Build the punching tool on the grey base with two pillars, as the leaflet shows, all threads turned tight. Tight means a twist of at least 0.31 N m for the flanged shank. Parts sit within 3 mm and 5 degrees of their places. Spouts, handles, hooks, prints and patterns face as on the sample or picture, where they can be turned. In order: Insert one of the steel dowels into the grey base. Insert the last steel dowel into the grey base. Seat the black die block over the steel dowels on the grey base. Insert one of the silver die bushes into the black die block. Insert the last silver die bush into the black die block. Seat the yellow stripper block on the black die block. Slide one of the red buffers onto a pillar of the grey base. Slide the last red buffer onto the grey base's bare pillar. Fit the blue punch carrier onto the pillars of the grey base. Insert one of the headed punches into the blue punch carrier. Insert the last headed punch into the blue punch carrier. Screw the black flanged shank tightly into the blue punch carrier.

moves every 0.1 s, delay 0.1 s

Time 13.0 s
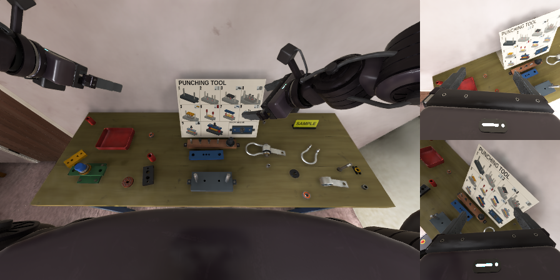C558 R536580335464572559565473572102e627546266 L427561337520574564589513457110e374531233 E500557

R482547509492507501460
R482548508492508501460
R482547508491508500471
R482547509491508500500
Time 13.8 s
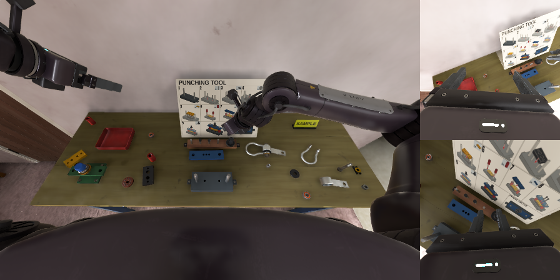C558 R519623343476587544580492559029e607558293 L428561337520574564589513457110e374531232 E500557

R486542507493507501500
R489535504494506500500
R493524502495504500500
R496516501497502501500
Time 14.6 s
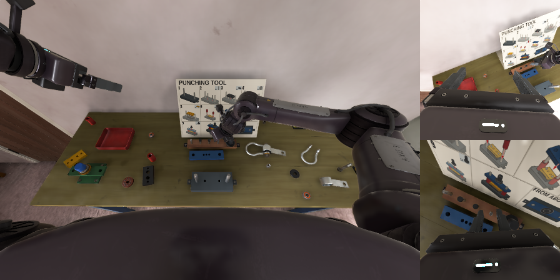C558 R512646347480592534587501549029e595568300 L428561337521574564589513457110e374531232 E500557

R501499499
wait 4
R502499498
hold
hold
R501499499
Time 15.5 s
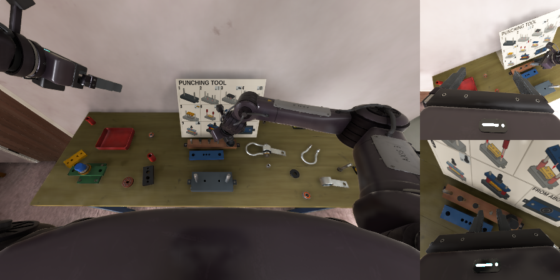C558 R512646347480592534587501550029e595568300 L428561337521574564589513457110e374531232 E500557

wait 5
R501507499
R501515500500500499500
R501519500
R501517500
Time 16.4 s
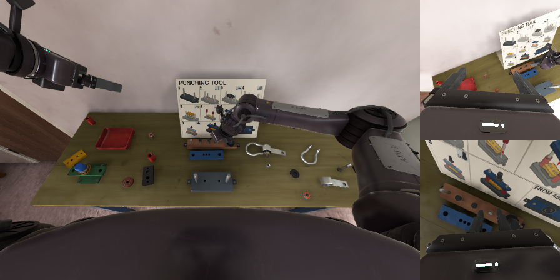C558 R512650347481592534587500550029e594569300 L428561337521574564589513457110e374531232 E500557

R501513499
R501508498
hold
hold
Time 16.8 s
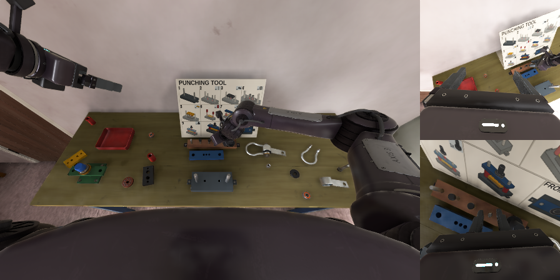C558 R512656347481592534587500550029e594572299 L428561337521574564589513457110e374531232 E500557

R501499499500500500471
hold
hold
hold
hold
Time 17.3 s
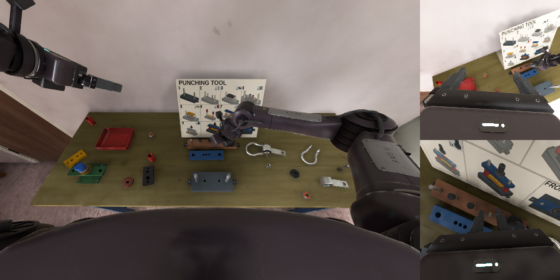C558 R512656347481592534587500550019e594572300 L428561337521574564589513457110e374531232 E500557

hold
hold
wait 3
R500488499
R500475498
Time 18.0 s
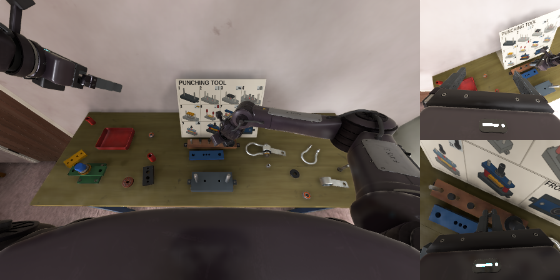C558 R512656347481592534587500550008e594572300 L428561337521574564589513457110e374531232 E500557

R498468490500498500500
R494468479500495500500
R490472467500494500500
R487480456500494500500e499491503
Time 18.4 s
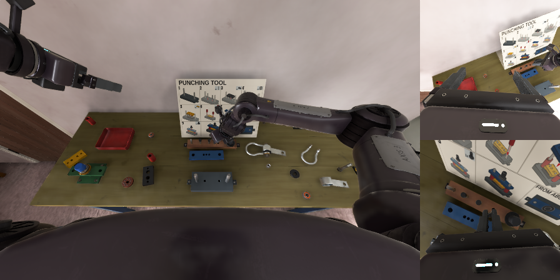C558 R510644343480592533585500553008e595567300 L428561337521574564589513457110e374531232 E500557

R485487450500494500500
R484493449499494500500
R484499449499494500500e486498508
R485505450500493500500e482493510
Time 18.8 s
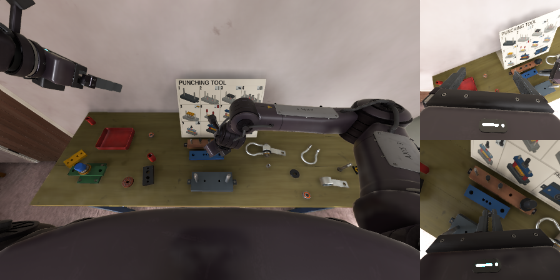C558 R504637323477592531580500560008e593565302 L428561337521574564589513457110e374531233 E500557

R486510453500494500500
R488514458500495500500
R491518468499495500500
R494519479499496500500
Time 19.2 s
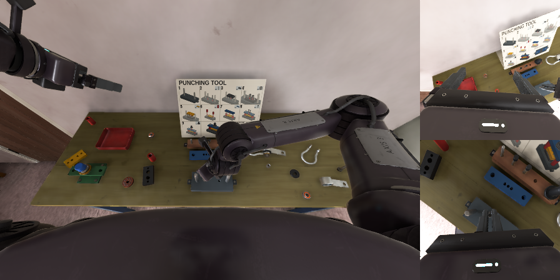C558 R498642303474592529574499567008e585566306 L428561337521574564589513457110e374531233 E500557

R497516489
R500512496500499501500
hold
R502501499
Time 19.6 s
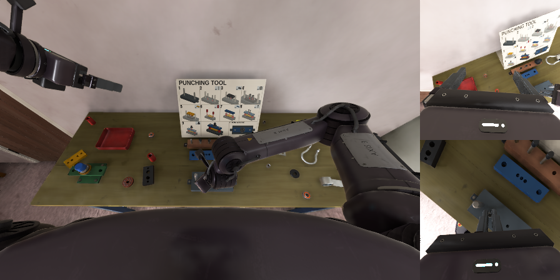C558 R496649297473592527571500570008e583571305 L428561337521574564589513457110e374530233 E500557

hold
hold
R500499499
hold
